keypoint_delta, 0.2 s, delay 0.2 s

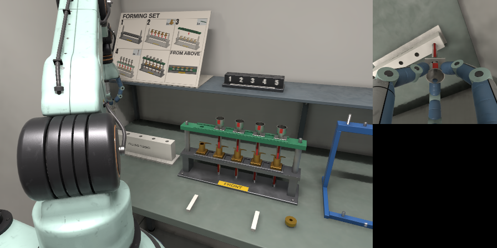R -308 333 956, 0 100 1, -13 -1 99, 21, tips 0 -18 145, 16 9 145, -16 10 146. Base. Camera 558, -1 42 91, 100 3 0

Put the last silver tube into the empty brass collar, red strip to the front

R500482500498500515502500486t500524486i470483478m530482478
